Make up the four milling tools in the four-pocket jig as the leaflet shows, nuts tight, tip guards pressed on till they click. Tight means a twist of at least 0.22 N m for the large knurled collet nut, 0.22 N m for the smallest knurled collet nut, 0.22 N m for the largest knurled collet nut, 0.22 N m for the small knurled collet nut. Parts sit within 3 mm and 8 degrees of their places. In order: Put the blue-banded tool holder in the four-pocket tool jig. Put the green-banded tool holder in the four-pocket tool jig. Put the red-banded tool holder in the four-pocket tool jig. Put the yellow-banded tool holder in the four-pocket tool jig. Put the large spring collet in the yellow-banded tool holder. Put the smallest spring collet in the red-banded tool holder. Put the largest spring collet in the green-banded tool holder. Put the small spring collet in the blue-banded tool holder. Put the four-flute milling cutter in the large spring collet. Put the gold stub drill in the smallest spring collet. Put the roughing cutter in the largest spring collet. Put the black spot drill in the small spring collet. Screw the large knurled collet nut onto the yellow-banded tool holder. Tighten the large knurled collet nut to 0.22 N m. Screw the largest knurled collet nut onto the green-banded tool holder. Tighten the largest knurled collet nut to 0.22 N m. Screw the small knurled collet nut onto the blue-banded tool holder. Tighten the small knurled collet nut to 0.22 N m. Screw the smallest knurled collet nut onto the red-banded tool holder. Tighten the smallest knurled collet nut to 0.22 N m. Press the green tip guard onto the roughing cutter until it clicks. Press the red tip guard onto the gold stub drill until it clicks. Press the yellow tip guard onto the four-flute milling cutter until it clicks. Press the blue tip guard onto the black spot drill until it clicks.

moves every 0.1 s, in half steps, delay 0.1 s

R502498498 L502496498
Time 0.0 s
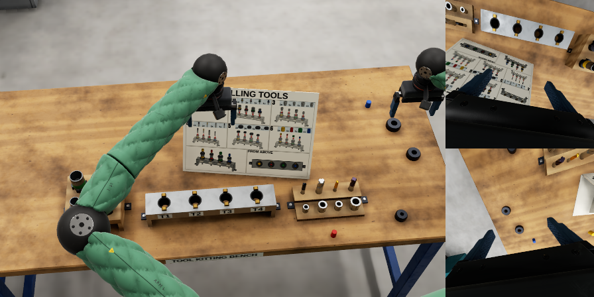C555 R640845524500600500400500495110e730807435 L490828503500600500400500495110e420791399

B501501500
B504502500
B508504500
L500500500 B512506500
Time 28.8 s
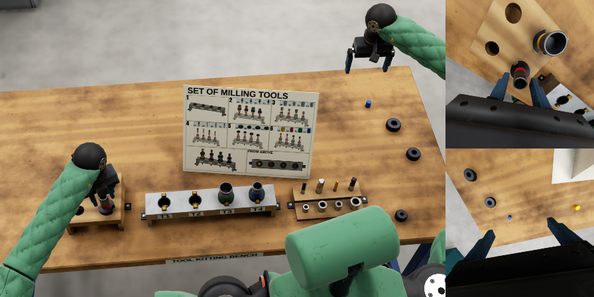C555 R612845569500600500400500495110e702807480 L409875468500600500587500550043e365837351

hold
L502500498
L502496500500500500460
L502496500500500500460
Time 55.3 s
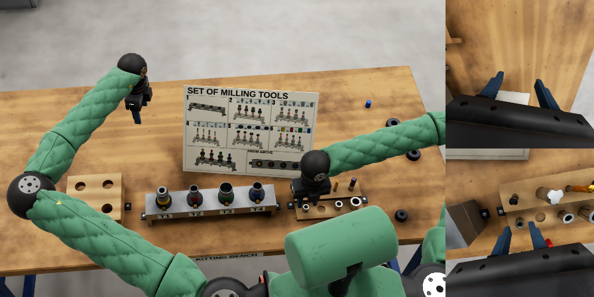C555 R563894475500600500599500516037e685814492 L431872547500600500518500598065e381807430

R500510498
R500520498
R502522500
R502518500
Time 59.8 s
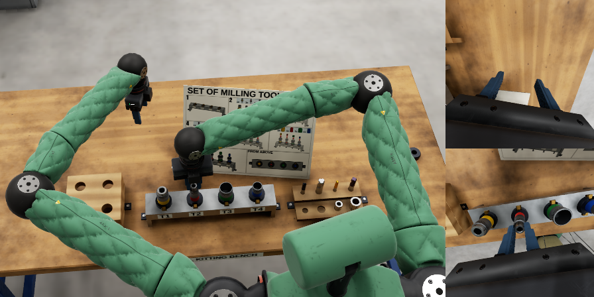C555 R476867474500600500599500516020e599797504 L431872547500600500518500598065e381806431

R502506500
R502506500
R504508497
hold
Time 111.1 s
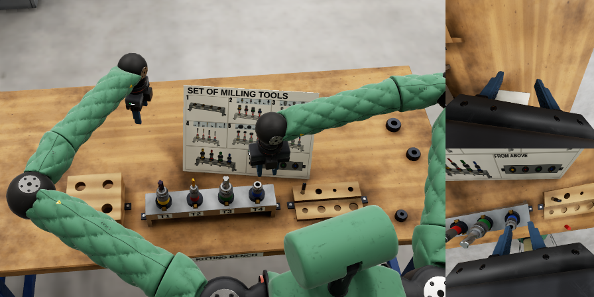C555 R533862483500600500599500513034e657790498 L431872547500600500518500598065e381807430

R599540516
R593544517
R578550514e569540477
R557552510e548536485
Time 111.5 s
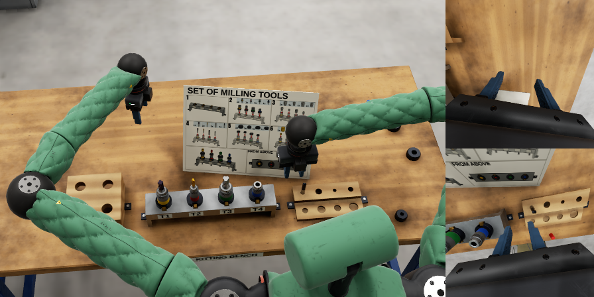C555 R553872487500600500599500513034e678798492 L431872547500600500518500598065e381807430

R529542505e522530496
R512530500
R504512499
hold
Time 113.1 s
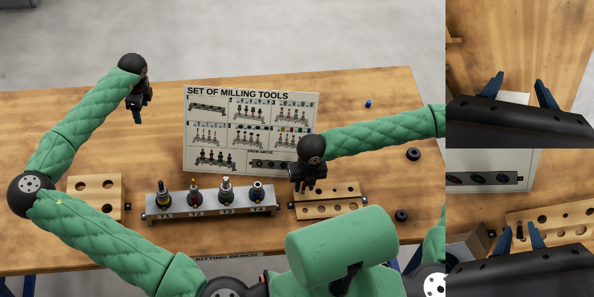C555 R562895489500600500599500513034e684810492 L431872547500600500518500598065e381806430

R502496498500500502466
hold
hold
hold
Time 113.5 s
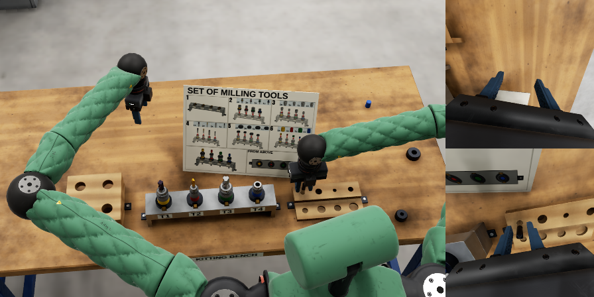C555 R562895489500600500599500513019e685810492 L431872547500600500518500598065e381807430

hold
hold
R502494500
R502474500
R500448498
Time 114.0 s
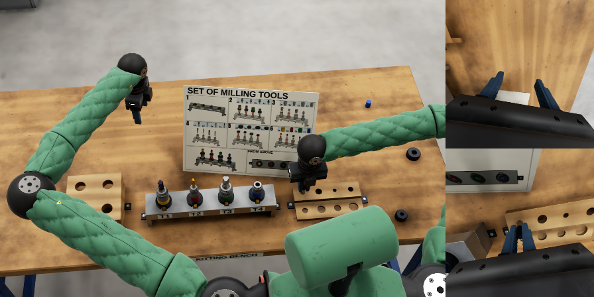C555 R562895489500600500599500513011e685810492 L431872547500600500518500598065e381807430

R486426492
R470416489
R450422485e444452516
R433432480e427454524
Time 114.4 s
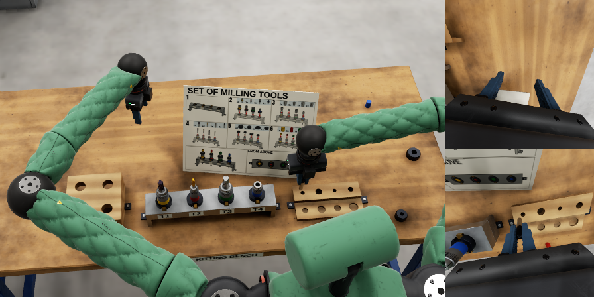C555 R558880488499600500599500513011e682803491 L431872547500600500518500598065e381807430

R425436477e418466528
R422440476500502500500
R422444476
R422446476
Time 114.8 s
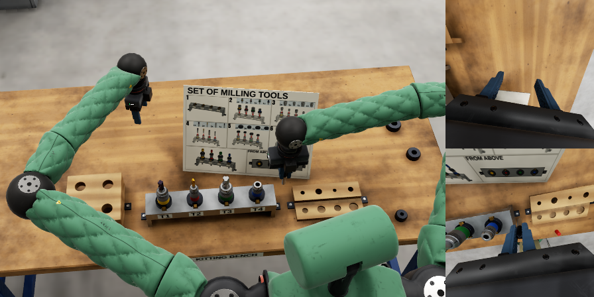C555 R542867484500600500599500513011e666793496 L431872547500600500518500598065e381807430

R433454478
R444466482
R463488487
R482508491
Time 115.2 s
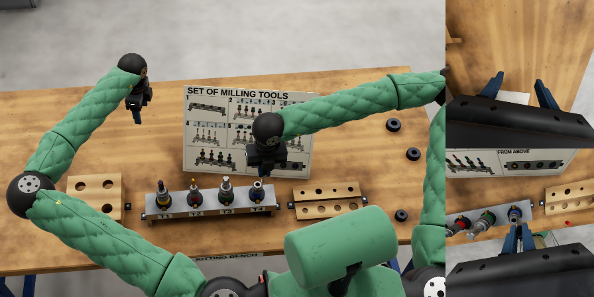C555 R526857479500600500599500512011e650787499 L431872547500600500518500598065e381807431

R495510497
hold
R502498498
hold
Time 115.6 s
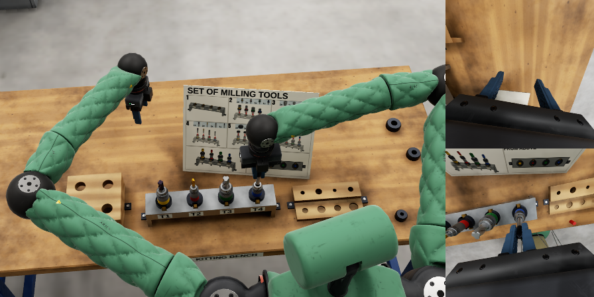C555 R524859479500600500599500512011e647787500 L431872547500600500518500598065e381806431

hold
hold
R502500498
R504504497
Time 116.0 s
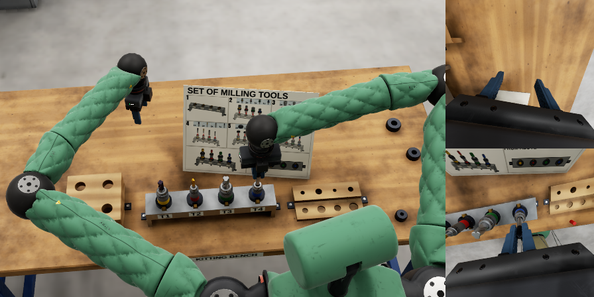C555 R524859478500600500599500513011e647787500 L431872547500600500518500598065e381806430

R504508497
R502508498
R502508498
R502508498
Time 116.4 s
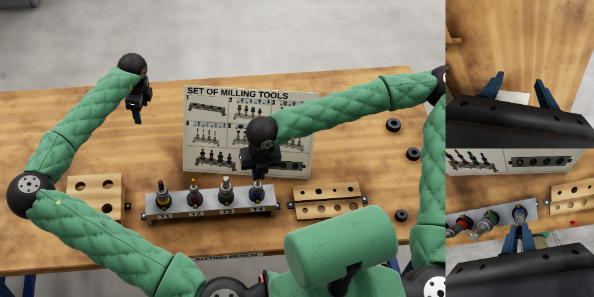C555 R524861478500600500599500512011e647789501 L431872547500600500518500598065e381806431

R502508498
R502508498
R502508500e494506503
R502508500e496506503
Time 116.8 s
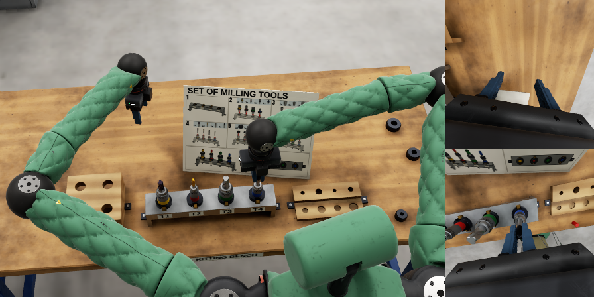C555 R524863478500600500599500512011e646790501 L431872547500600500518500598065e381806431

R504506497
R504508497
R502508498
R502508498
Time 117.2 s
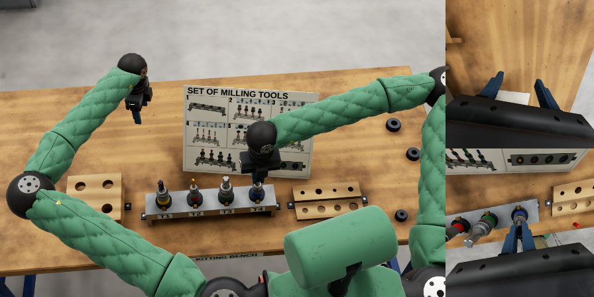C555 R524866479500600500599500513011e646790501 L431872547500600500518500598065e381807430

R502508498
R502508498
R502508498
R502508498
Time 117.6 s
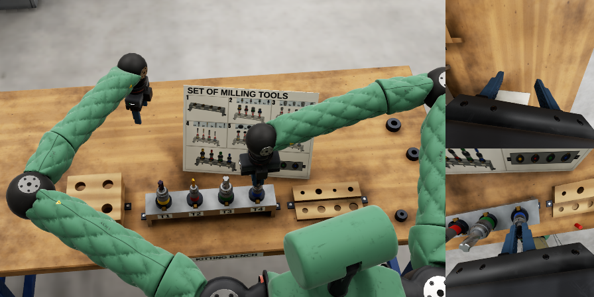C555 R524868478500600500599500513011e646791502 L431872547500600500518500598065e381807431

R502498498
hold
hold
hold
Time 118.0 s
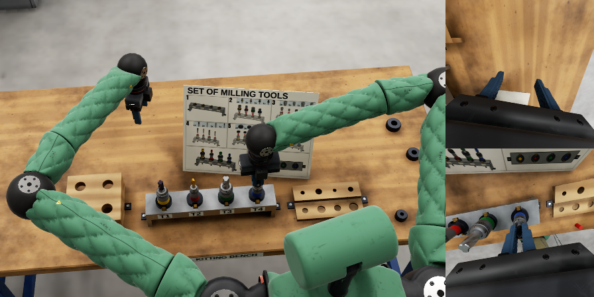C555 R524868478500600500599500513011e646792502 L431872547500600500518500598065e381807431

hold
hold
R502498498500500500515
hold
hold
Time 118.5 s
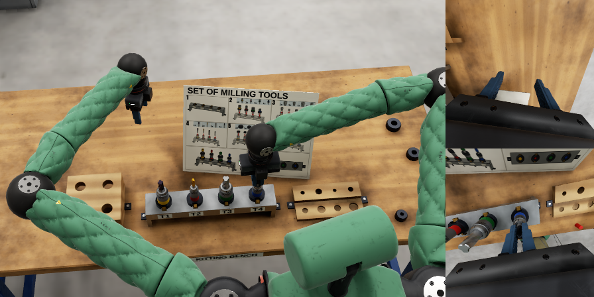C555 R524868478500600500599500513017e646792502 L431872547500600500518500598065e381807431

hold
R504486497500496500500
R504462497500488500500
R504442499500478500513
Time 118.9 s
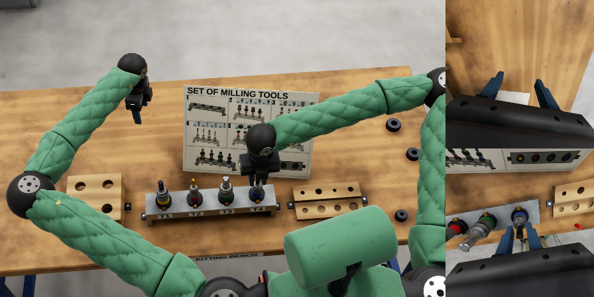C555 R524868478500600500599500514026e646791502 L431872547500600500518500598065e381807431

R510432500500466500500
R526438507500454500540
R556464518500448500538
R582490527500442500500
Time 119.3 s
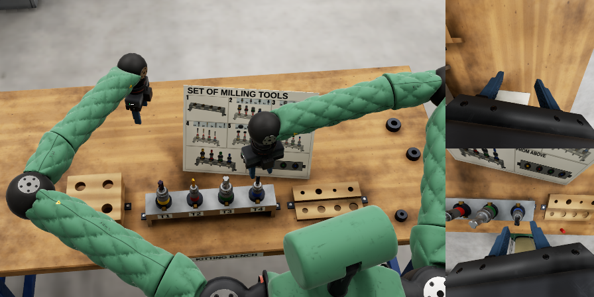C555 R526855479500600500592500538054e650788500 L431872547500600500518500598065e381807431

R596512533500438500500e594544482
R598522535500436500500e594550479
R595526531500436500500e593554475
R593526531500436500500e590550469
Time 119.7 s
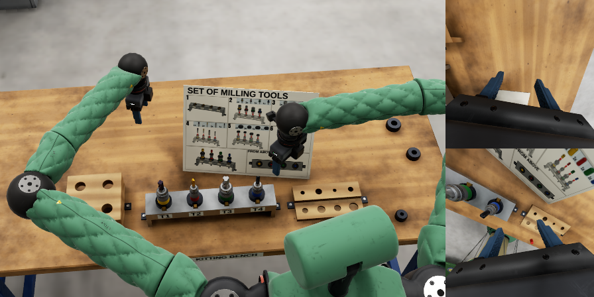C555 R546856487500600500565500576070e672796495 L432872547500600500518500598065e381807431

R594526533502436500500
R596524533502436500500
R598526533500434498500
R598526535500434498500e581542452
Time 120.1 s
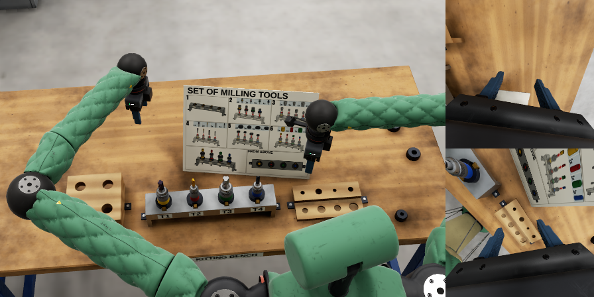C555 R566863494500600500521500598070e693806486 L431872547500600500518500598065e381807430

R596526533500436500500e576532447
R596526533500434500500
R598528533500434500500
R596526533502436500500
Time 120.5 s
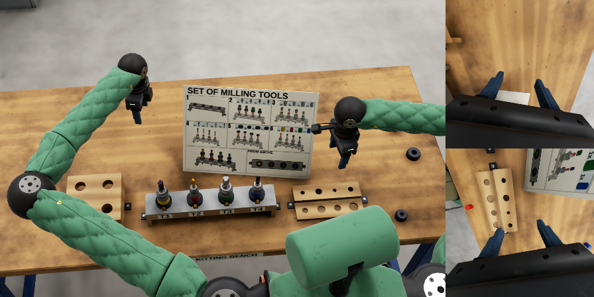C555 R588869503500600500470500596070e711814473 L431872547500600500518500598065e381807430

R598526533502436500500
R598526533500434498500e549520446
R598526535500434498500e545514447
R596526533500434500500
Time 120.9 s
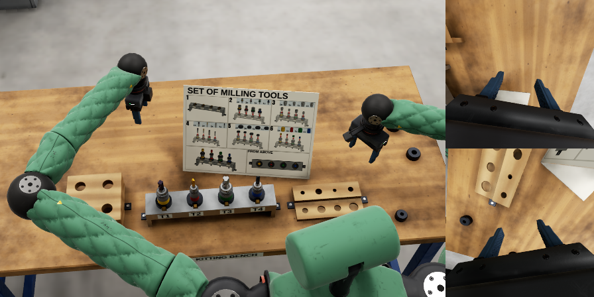C555 R609875510500600500428500570070e725820459 L431872547500600500518500598065e381807430

R598526535502434500500
R598526535502434500500
R598526535500434500500
R596526533500434500500e522512463
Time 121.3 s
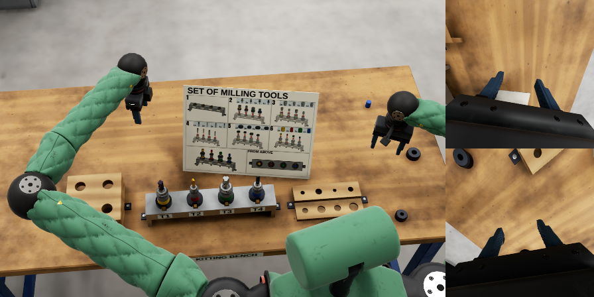C555 R631882518500600500404500526070e735824446 L431872547500600500518500598065e381807430

R596530533502434500500e522508463
R589532530502436498500e515510473
R576542525502442498500e507512484
R554546518500454500500
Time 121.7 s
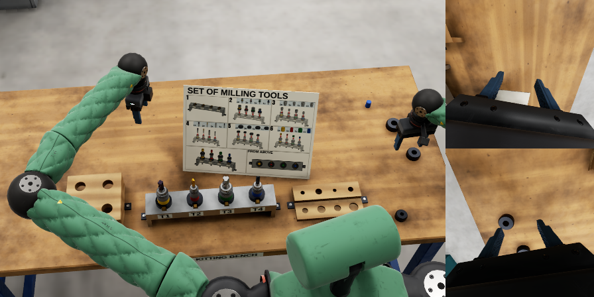C555 R651889526500600500403500477070e741826436 L432872547500600500518500598065e381807430

R528538511500474500500
R511526504502490500500
R502510500
hold
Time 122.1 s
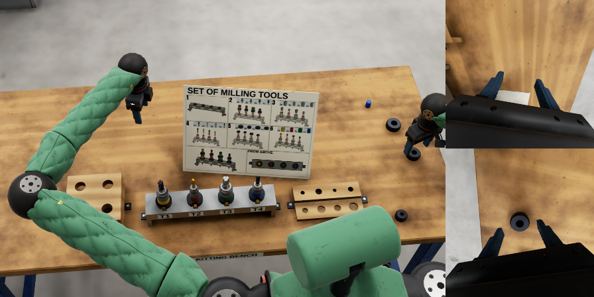C555 R659898529499600500411499455070e742828433 L432872547500600500518500598065e381807430

hold
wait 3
R498498498
hold
hold
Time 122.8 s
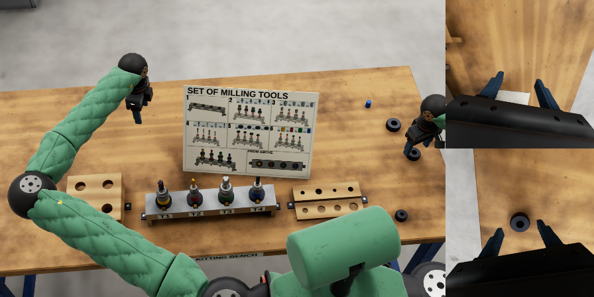C555 R659898529500600500411500455070e742829433 L432872547500600500518500598065e381807430

hold
R501516496
R501532496
R500534498
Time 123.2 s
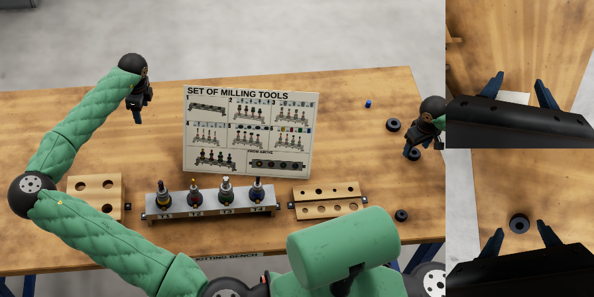C555 R659901529500600500411500455070e742829434 L431872547500600500518500598065e381807430

R500524498
R500514498
hold
hold
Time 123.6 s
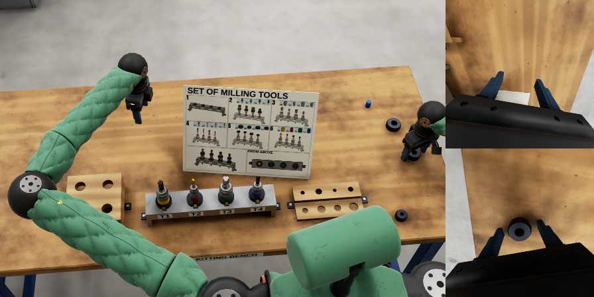C555 R659906529500600500411500455070e742831434 L432872547500600500518500598065e381807430

R500496498500500500460
R500496498500500500460
R502496498500500500460
R502498498500500500460
R500498498500500500490
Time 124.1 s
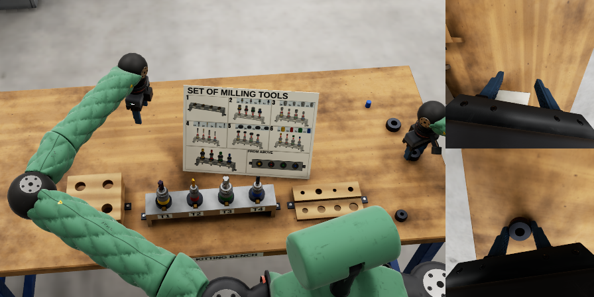C555 R659906529500600500411500455045e742831434 L432872547500600500518500598065e381807430

R500498498500500500490
R498494498500500500490
R495472497500498500500
R485446495500494500500
R455436486500490500500
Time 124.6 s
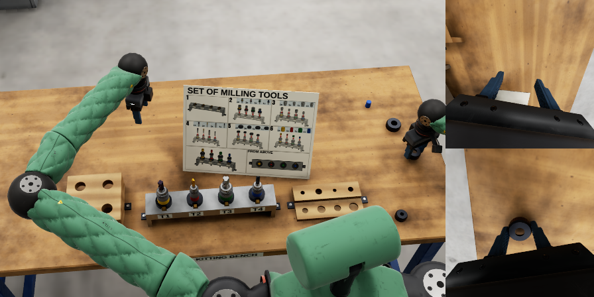C555 R658902529500600500411500454045e742831434 L432872547500600500518500598065e381807430

R425442477500486500500e478484545
R410452474500486498500e469482555
R402464474500484500500e465488561
R399470472500484500500e461492564
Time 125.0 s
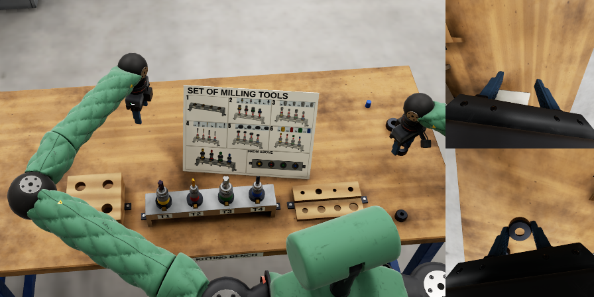C555 R641891524500600500416500445045e738827440 L431872547500600500518500598065e381807430

R399470470500484500500
R399470470500484500500
R399470470500484502500
R399470470498484502500e442486572
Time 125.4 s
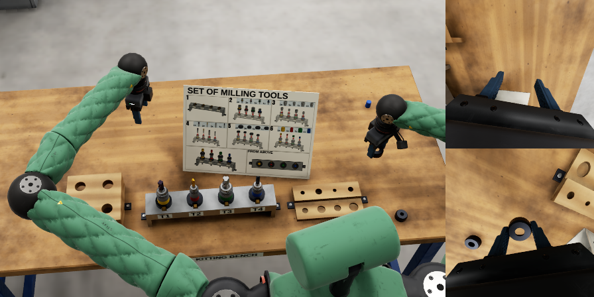C555 R619885518501600501424501435045e730825453 L431872547500600500518500598065e381807430

R399470470498484500500
R401470472500484500500
R399470470500484502500
R399470470500484502500e422488572
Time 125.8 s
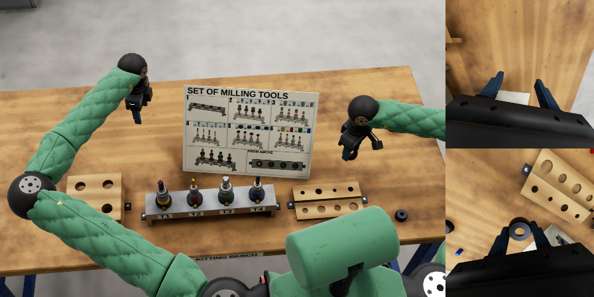C555 R596879512500600500432500426045e717821468 L431872547500600500518500598065e381807430

R401470470500484500500e415484571
R401472472500484500500e413484567
R399472470500484502500e408488564
R401468472500484502500e409486558
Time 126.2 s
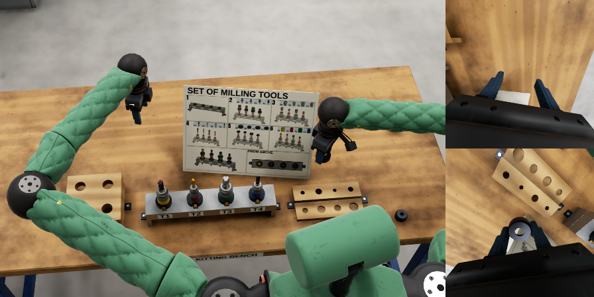C555 R573873506501600500442500419045e700817483 L431872547500600500518500598065e381807430

R401470470500484502500e402484555
R403470471500484500500
R401468472500484500500
R398470468500484500500
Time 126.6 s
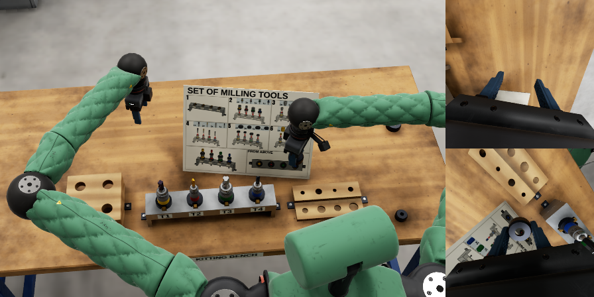C555 R551867499501600500453500412045e679812494 L431872547500600500518500598065e381807430

R401470470500484502500e397488537
R399470470500484502500e392484532
R403470471500486502500e397490527
R401470470500484502500e388490523
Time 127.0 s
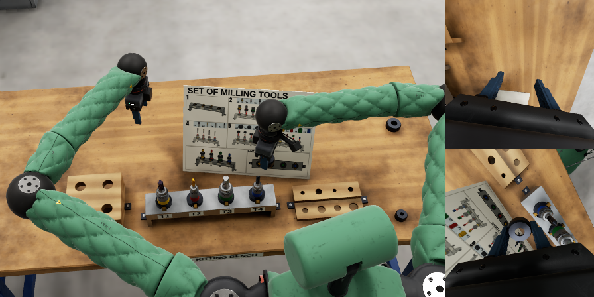C555 R528861493501600500463500407045e656808503 L431872547500600500518500598065e381807430

R399470472500484500500e388490519
R401470472500484500500e393492514
R401470470500484502500e392492508
R403470469500484502500e395492503
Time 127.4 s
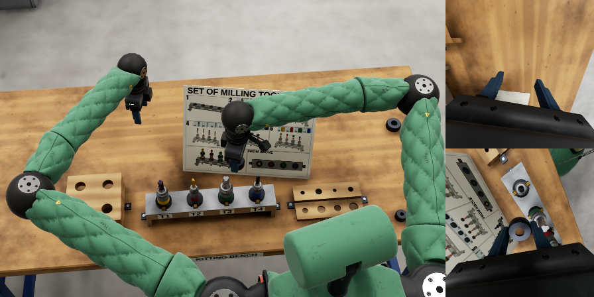C555 R505855487501600500475500403045e632804506 L431872547500600500518500598065e381807430

R401470470500484502500
R399468470500484502500
R401470470502484500500
R401474472502484500500
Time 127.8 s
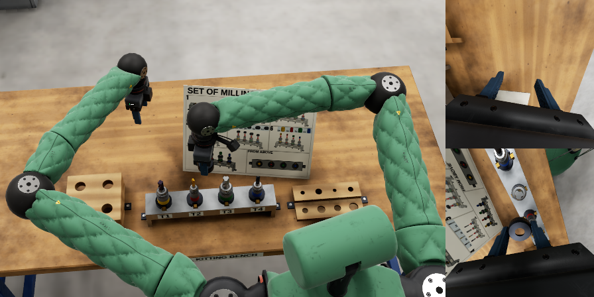C555 R483849481500600500487500401045e609800506 L431872547500600500518500598065e381807431

R399478470500484502500
R403492471500484502500e400504478
R409508472500484502500
R435532480500486502500
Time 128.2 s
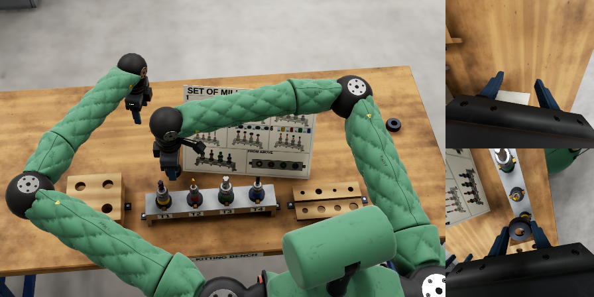C555 R460847475501600500500500400045e586798501 L431872547500600500518500598065e381806431

R463552489500490502500
R487548494500494502500
R499538496
R504516497
